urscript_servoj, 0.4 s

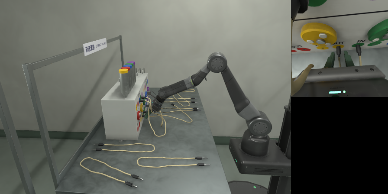R joints 9 42 73 12 27 -18, 733 -148 65, 62 0 -78, 0 -100 0, 30. Torso joints 341. Base. Camera 547 1106 686, 14 -92 -36, -99 -13 -5
servoj([0.1555, 0.7363, 1.2783, 0.2144, 0.4698, -0.3145])
rq_move(185)
set_torso([0.341])
set_base([0.000, 0.000, 0.0000])

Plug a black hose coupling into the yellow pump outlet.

servoj([0.1578, 0.6440, 1.3494, 0.1653, 0.5200, -0.2660])
set_base([0.000, 0.000, -0.0001])
